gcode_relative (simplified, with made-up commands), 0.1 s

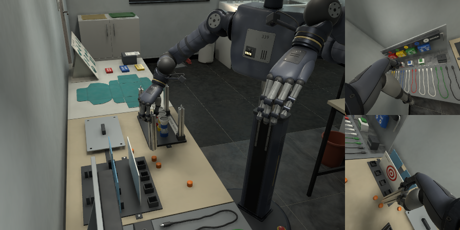R 484 -231 1026, 0 0 -100, 100 5 0, 18, tips 15 32 124, 24 64 125, 6 64 125, -10 42 56, -22 42 51. L 599 330 1325, 0 0 -100, -100 0 0, 96, tips 15 12 123, 21 -106 124, 4 -106 125, -13 -107 122, -28 -104 102. Base. Camera 1203 595 1638, -63 -62 -48, -70 71 1

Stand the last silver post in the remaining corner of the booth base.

T1 G91 G1 X-10.8 Y-12.8 Z-1.2 A0.2 B-0.4 C-4.0 S2.9
